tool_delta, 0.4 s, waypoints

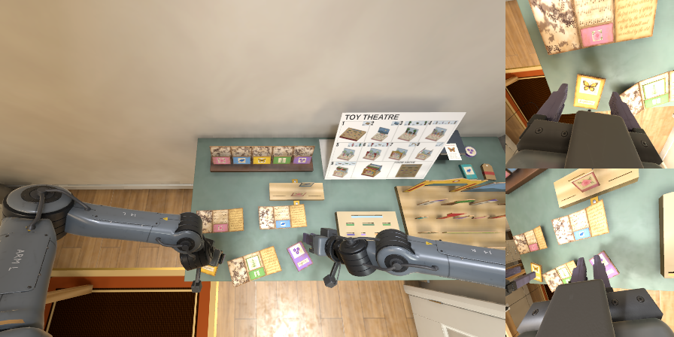R 187 754 49, -30 92 26, 95 31 0, 17. L -149 832 0, 0 100 0, 96 0 -29, 80. Base. Head 0 69. Camera 890, 0 93 36, 100 0 0

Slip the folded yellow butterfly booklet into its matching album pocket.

R500500500 L502501543 B500500500
